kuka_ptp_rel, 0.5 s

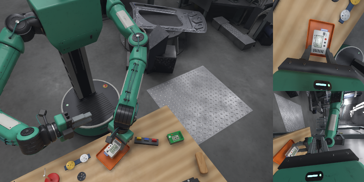R joints 53 49 -45 87 135 -68 17, 638 -199 225, 1 97 -22, -6 22 97, 18. L joints 86 -7 -101 42 103 -67 150, 736 -131 49, 6 -25 -97, -97 -23 0, 49. Torso joints 637. Camera 1021 -269 854, -48 39 -79, 60 80 4

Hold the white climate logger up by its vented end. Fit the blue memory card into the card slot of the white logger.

R: PTP_REL {A1 -0.11, A2 0.01, A3 0.01, A4 -0.03, A5 0.01, A6 0.00, A7 -0.13}
L: PTP_REL {A1 -0.66, A2 -1.31, A3 -0.50, A4 -2.51, A5 0.31, A6 -0.29, A7 -1.18}
L: GRIP(39.5)
SET_torso({t1 1.1})
